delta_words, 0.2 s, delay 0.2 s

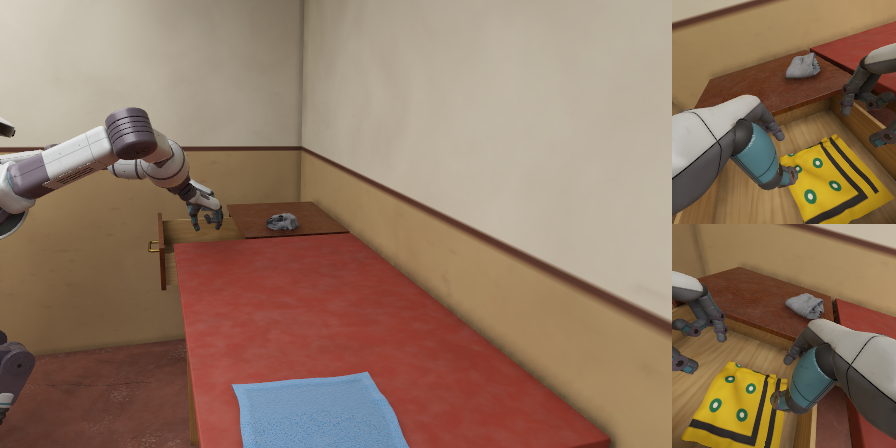R -479 561 1980, -10 95 30, 94 -1 33, 35, tips 21 20 153, 21 96 155, 9 55 93. L -532 563 2128, 11 95 -30, -95 0 -33, 35, tips 21 -20 153, 22 -96 155, 9 -54 93. Base. Camera 1379, 1 26 97, 100 -4 0

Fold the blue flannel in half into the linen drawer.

R left 13 up 66 near 4 tipaway 0 open 1t500499500i500501500m500500500 L left 13 up 65 near 5 tipaway 0 open 2t500501500i500499500m500500500 B500500500
